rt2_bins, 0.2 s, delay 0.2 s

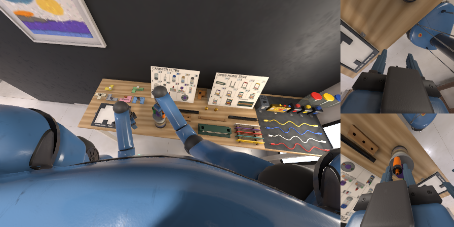R 461 109 238, 0 0 -100, -81 59 0, 33. L 363 306 201, 0 0 -100, -78 -62 0, 56. Base. Camera 94 8 947, 46 6 -89, 13 -99 0

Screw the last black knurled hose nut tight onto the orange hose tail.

0 127 128 137 128 128 128 152 128 128 128 128 128 128 104 128 128 128
